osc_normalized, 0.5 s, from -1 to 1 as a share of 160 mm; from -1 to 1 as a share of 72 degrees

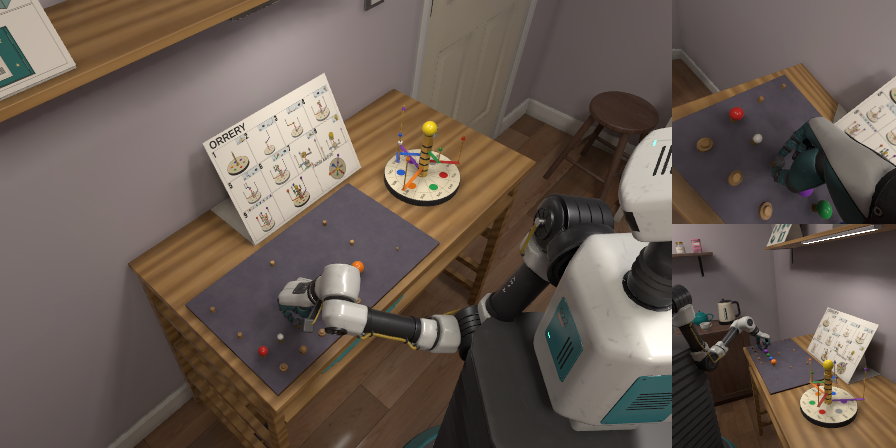R 493 -271 837, 0 0 -100, 86 -50 0, 7, tips 15 31 125, 15 62 126, 6 44 74, -10 40 66, -21 39 60. Base. Camera 428 388 1902, -2 -67 -75, -100 3 0

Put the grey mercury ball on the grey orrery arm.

[0.000, 0.000, 0.000, 0.000, 0.000, 0.000, 1.00, 0.007, 0.088, -0.027, 0.012, -0.073, -0.029, 0.001, 0.001, -0.030, 0.000, 0.000, -0.030, 0.005, 0.003, -0.027, 0.000, 0.000, 0.000]
